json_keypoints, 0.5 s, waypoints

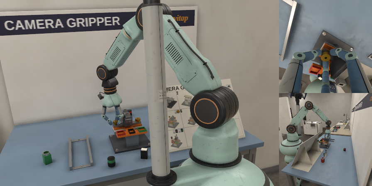R 424 251 104, 0 -7 -100, 0 -100 7, 28, tips 0 -21 146, 19 11 146, -20 12 147. Base. Camera -625 420 574, 92 -26 -30, -29 -96 -4
{"arm": {"points": [423.8, 259.7, 224.0, 423.5, 274.9, 102.5, 423.6, 226.7, 106.1], "thumb": [0.0, -21.2, 146.2], "index": [19.0, 11.1, 146.2], "middle": [-19.8, 12.1, 146.8]}, "base": [0.0, 0.0, 0.000]}

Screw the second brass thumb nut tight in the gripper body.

{"arm": {"points": [422.3, 233.1, 234.6, 422.3, 291.0, 101.9, 422.5, 131.6, 131.3], "thumb": [0.0, -77.0, 148.0], "index": [74.2, 43.2, 144.8], "middle": [-76.9, 43.3, 143.6]}, "base": [0.0, 0.2, 0.000]}
